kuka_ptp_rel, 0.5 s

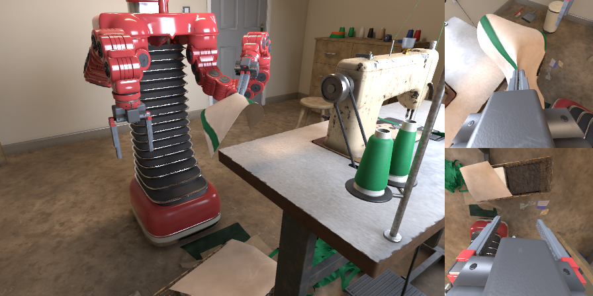R joints 64 37 -29 4 21 -39 2, 630 -332 799, 0 0 -100, 0 -100 0, 80. L joints -4 22 29 27 103 -37 2, 604 53 900, 46 -58 -67, -78 -63 0, 2. Torso joints 388. Camera 1392 -505 1154, -77 48 -43, 53 85 0

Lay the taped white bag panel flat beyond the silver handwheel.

R: PTP_REL {A1 0.14, A2 -0.03, A3 -0.12, A4 -0.02, A5 -0.07, A6 0.06, A7 0.02}
L: PTP_REL {A1 -17.71, A2 0.94, A3 0.90, A4 -2.76, A5 -31.95, A6 -1.18, A7 3.96}
L: GRIP(0.0)
SET_torso({t1 1.3})
